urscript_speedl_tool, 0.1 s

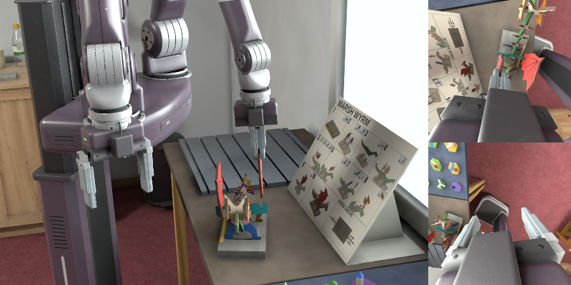R -181 432 930, 0 100 0, -85 0 -53, 94. L 83 505 1272, 5 100 -2, -99 5 9, 4. Base. Camera 719, -1 35 94, 100 4 0

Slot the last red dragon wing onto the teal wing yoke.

speedl(in_tool([0.000, 0.000, 0.000, 0.00, 0.00, 0.00]), a=5) # right
rq_move(0) # right
speedl(in_tool([0.008, 0.001, 0.004, 0.00, 0.00, 0.00]), a=5) # left
rq_move(254) # left
set_base([0.000, 0.000, 0.00])
